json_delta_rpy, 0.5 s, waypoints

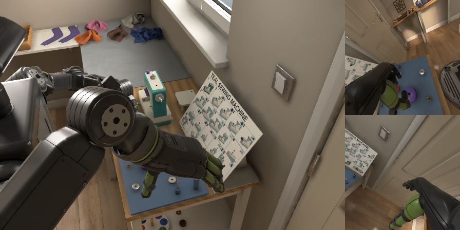R 360 -335 511, 0 0 -100, 100 0 0, 96, tips 15 -12 123, 21 106 124, 4 106 125, -13 107 122, -28 104 102. L 351 135 137, -4 -3 -100, -38 93 -1, 22, tips 16 -21 106, 17 -73 107, 6 -44 74, -10 -40 66, -22 -39 60. Base. Camera 261 -632 930, 22 73 -64, 96 -30 -1

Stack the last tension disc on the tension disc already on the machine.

{"right": {"position": {"x": 0.1, "y": -0.8, "z": -0.3}}, "left": {"position": {"x": -35.3, "y": -83.9, "z": -92.6}, "rotation": {"roll": 1.7, "pitch": -2.3, "yaw": -6.8}, "grip": 0.24, "thumb": {"thumb_x": 0.0, "thumb_y": 0.0, "thumb_z": -0.1}, "index": {"index_x": -0.3, "index_y": 0.0, "index_z": -0.1}, "middle": {"middle_x": 0.0, "middle_y": -0.1, "middle_z": -0.6}, "ring": {"ring_x": -0.1, "ring_y": 0.2, "ring_z": -0.7}, "little": {"little_x": 0.2, "little_y": 0.0, "little_z": 0.1}}}
